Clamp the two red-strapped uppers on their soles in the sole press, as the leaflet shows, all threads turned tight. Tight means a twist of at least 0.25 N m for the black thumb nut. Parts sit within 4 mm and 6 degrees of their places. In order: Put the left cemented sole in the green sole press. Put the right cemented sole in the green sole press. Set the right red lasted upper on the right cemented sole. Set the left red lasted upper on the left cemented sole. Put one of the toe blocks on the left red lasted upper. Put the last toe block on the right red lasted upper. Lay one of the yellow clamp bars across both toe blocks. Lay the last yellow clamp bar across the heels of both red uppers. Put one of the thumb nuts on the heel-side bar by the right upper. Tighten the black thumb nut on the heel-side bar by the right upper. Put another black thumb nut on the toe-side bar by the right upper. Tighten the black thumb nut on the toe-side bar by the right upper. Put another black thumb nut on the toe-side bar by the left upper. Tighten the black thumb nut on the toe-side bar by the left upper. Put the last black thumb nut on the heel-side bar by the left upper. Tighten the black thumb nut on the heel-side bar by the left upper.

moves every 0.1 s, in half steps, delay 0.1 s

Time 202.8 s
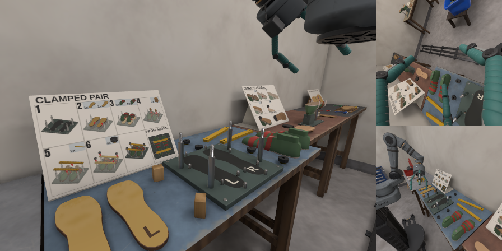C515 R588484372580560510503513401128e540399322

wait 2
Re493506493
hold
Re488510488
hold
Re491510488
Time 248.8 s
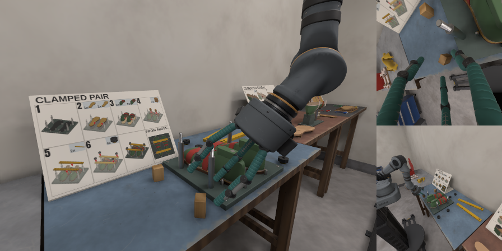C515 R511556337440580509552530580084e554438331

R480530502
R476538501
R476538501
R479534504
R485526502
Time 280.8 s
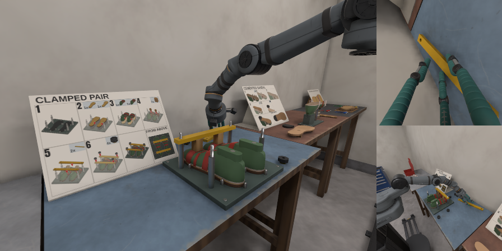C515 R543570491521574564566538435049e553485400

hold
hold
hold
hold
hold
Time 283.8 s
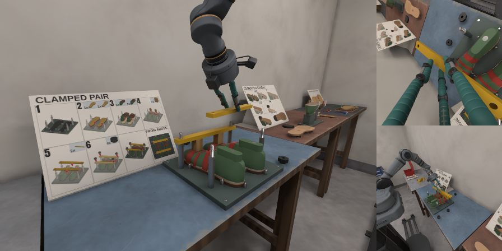C515 R541523403543575550542533415033e542427335

R497514395498512496500
R496520411498510499500
R498522435498508499500
R500520458498506499500
R500514481
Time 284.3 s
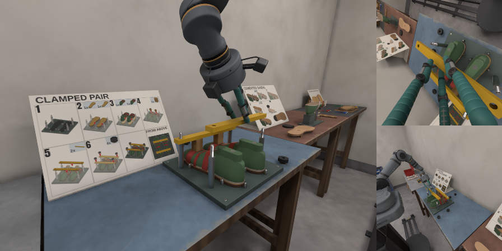C515 R541528379549575545534531411033e538429325

hold
hold
hold
hold
hold
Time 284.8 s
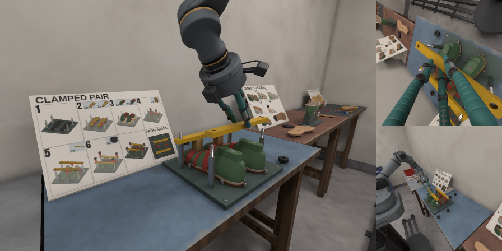C515 R541529378549575544533531411033e538429325

hold
R501508498500502500500
R501516498499504497500
R500520500499504497500
R500520500498504499500
R501516498
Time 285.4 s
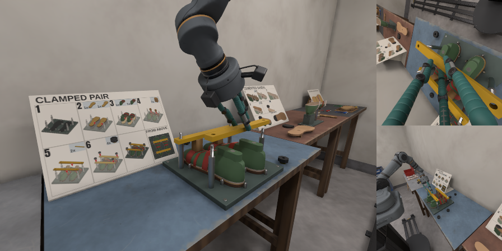C515 R541533378551574543531530410033e535433327

R500510500
R500510500
R500510500
R500510500
R500508500
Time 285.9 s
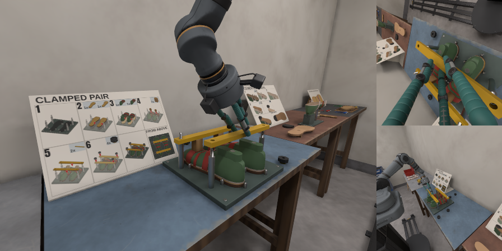C515 R541536378552575542531529410033e534435328

hold
hold
hold
R501514498
R501528498
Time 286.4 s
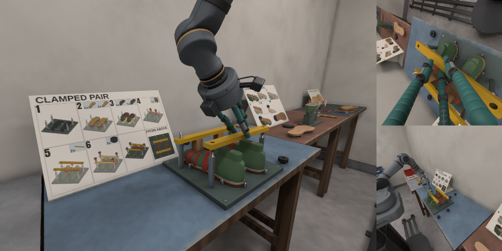C515 R541538378552575542531529409033e534437328

R501530498
R498524499
R498514499
hold
hold
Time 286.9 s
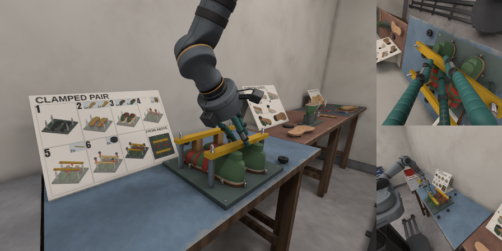C515 R541544378552575542531530410033e532441329

R500502500498500499514
hold
hold
hold
hold
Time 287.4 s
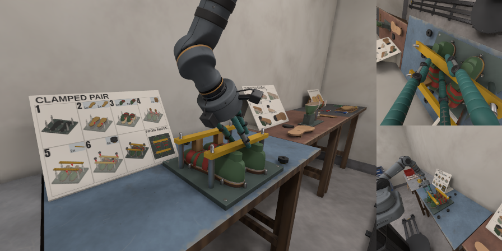C515 R541544378552575542531529409048e532441329

hold
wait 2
R503484502501502503505
R509468505502506508500e526472495
R528456512505520519500
R550452521509536531500
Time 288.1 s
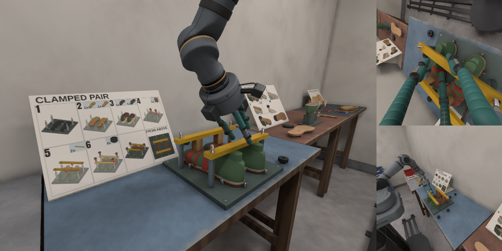C515 R544538379549578540522533408053e538435329

R571458534511552544500
R585470541508566552500
R590482544505574553500
R592494545504578551500
R592506542499580548500
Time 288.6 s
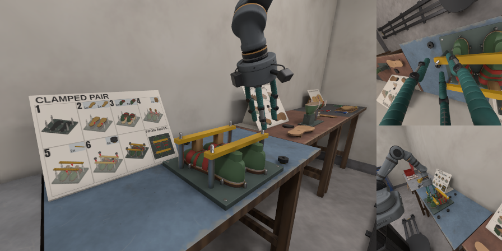C515 R566531390528594522450534420053e565418339

R592516542494582544500e585492568
R588532544489580538500e580514577
R579546539486574534500e573528587
R560570528487556525500e559546583
R540586520491536515500
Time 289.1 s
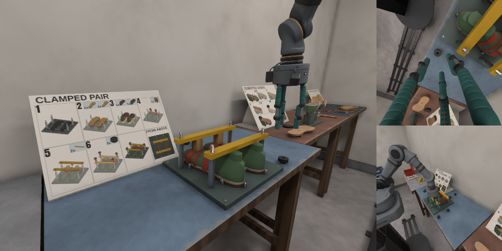C515 R588542400503600502404503473053e585423360

R517590506496518507500
R503584499
R497566498
R497544498
R498522499
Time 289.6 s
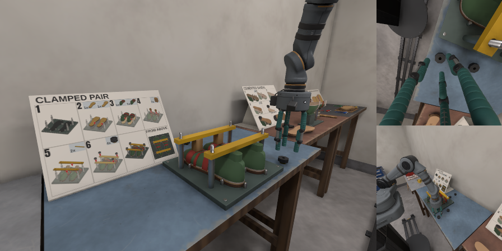C515 R590562401500600499402500481053e588437371

hold
hold
hold
hold
R497512501
R496524502
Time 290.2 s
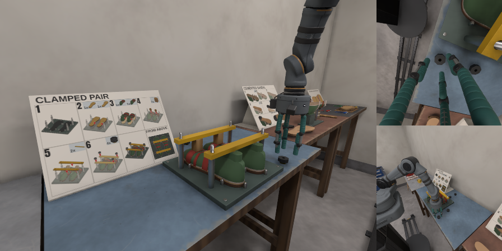C515 R590563401500600500402500481053e588439371

R498534503
R499538502
R500532500
R500522500
R500512500
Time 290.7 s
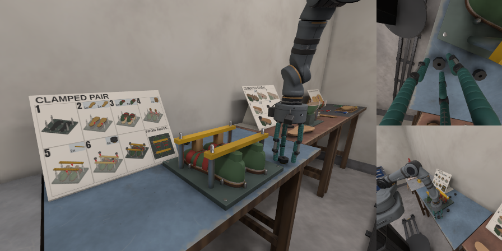C515 R590571401500600500402500481053e588445375

hold
hold
hold
R500500500500500500473
hold
hold
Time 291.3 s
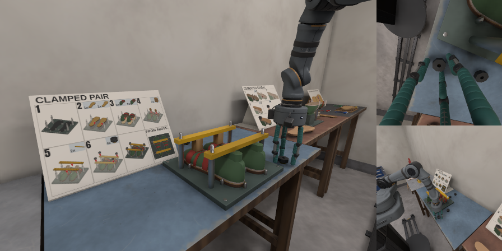C515 R590572401500600500402500480049e588446375

hold
hold
hold
hold
hold
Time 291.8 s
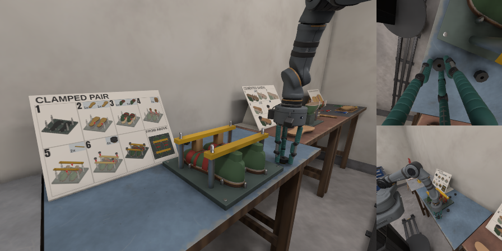C515 R590572401500600500402500480035e588446375

hold
hold
R500490500
R500476500
R498454499500496500500
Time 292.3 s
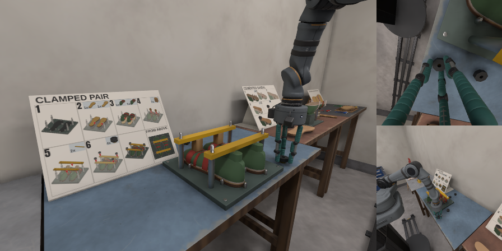C515 R590570401500600500402500480034e588444374

R494430499500486500500e495450469
R488412497500462500500
R477404495498434499500
R468410495498410499500
R464424494498398499500
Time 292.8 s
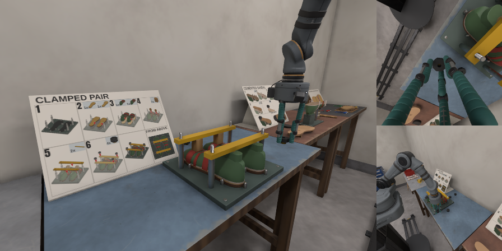C515 R585547401500600501421501438034e585427364

R461438490498392499500
R461448490498390499500e479474469
R462456493498390499500
R462462493497392501500
R462468493497392501500
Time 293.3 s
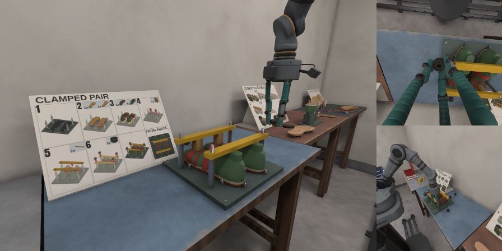C515 R575533398500600500512500401034e579418356

R462472493500392500500
R463476491500396500500
R466478494500404500500e485494486
R473484495500420500500e488498488
R480490497500444500500e492498490
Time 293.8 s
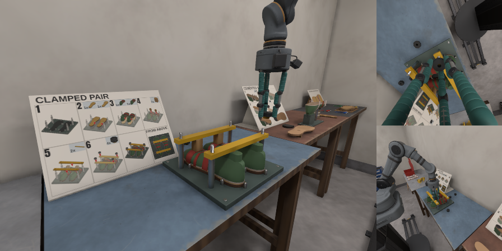C515 R565527396500600500586500449034e574415352

R489496498500468500500
R496498500500486500500
hold
hold
hold
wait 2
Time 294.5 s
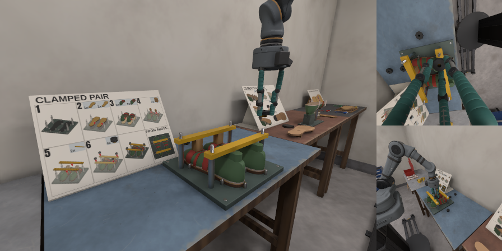C515 R564526396500600500593500463034e574415351

hold
R502508501
R503518502
R507528504499500502500
R507532504
R505528503
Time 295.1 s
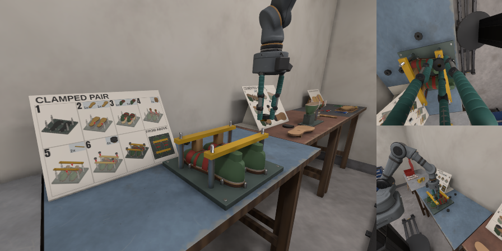C515 R565532397499600499593500463034e574418355

R502522501
R500516500
R500512500
R500512500
R500512500
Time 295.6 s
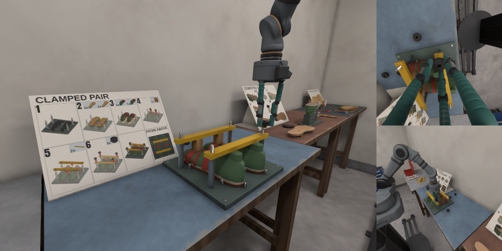C515 R565536397500600500593500463034e574420357

R500512500
R500510500
R500506500
R500502500
hold
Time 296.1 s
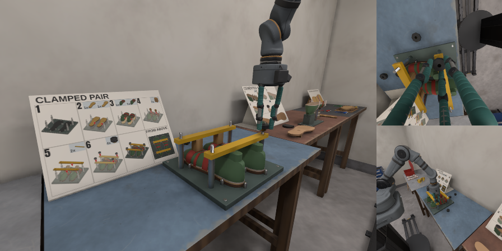C515 R565538397499600500593500463034e573422358

hold
R500508500
R500516500500508500500
R500512500500550500500
R500504500500594500500
R500504500500614500500
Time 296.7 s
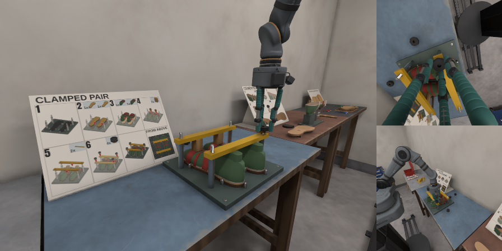C515 R565540397500600500574500432034e573423359

R500504500500618500500e502510497
R500504500500620500500
R501504498500620500500
R500504500500620500500
R500504500500620500500
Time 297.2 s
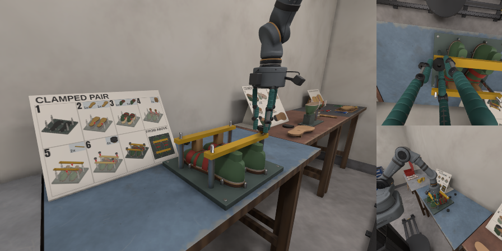C515 R565540397500600500471500404034e574423358

R498504499499618502500e503506495
R498504499499618502500
R498504499500620500500
R498504499499620502500
R498504499499620502500
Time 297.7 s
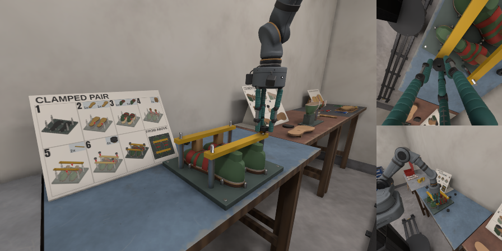C515 R566540397500600500401500484034e574424357

R498504499499620502500e503508499
R498504499499620502500
R498504499499618502500
R498504499499618502500
R497504501499620502500e503506499
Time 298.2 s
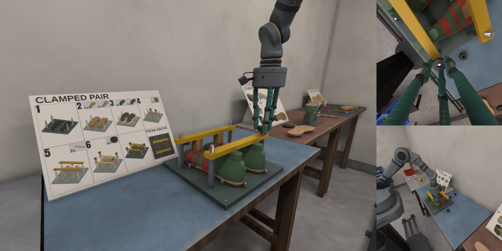C515 R566540397500600500442500582034e574424357

R497504501499620502500
R497504501499620502500
R497504501500618500500
R499504502500618500500e502508497
R499504502499620502500
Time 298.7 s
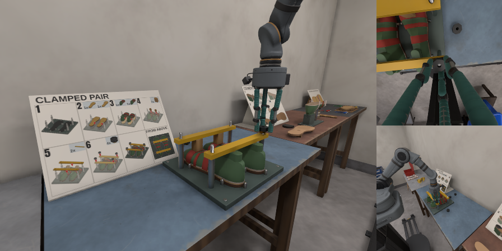C515 R565540397500600499549501587034e574425356

R499504502502612501500
R499504502500570500500
hold
hold
hold
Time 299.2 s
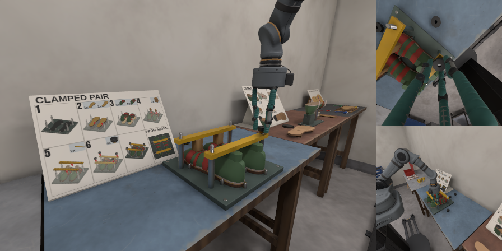C515 R565541397500600500586500551034e574425356

R500504500500502500511
hold
hold
hold
hold
hold
